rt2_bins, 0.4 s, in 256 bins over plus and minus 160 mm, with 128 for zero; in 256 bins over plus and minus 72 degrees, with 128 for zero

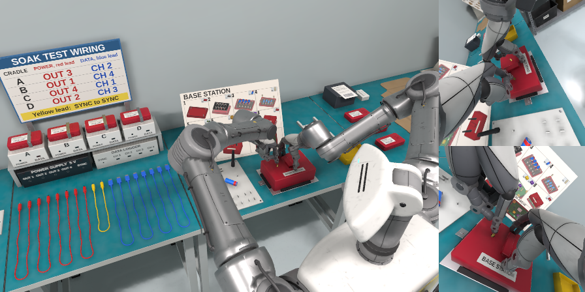R 592 -298 79, 0 0 -100, 98 -19 0, 74, tips 11 6 134, 26 96 135, 7 96 135, -11 43 71. L 610 -185 103, 0 15 -99, -6 99 15, 0, tips 27 -85 103, 30 -114 134, 6 -44 70, -11 -41 63. Base. Camera -113 455 998, 65 -40 -65, -54 -84 -1

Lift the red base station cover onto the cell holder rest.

0 128 128 128 128 128 128 93 129 131 128 128 123 128 128 124 128 128 128 128 127 124 121 128 128 128 255 128 128 128 128 128 128 128 128 128 128 128 128 128 128 128
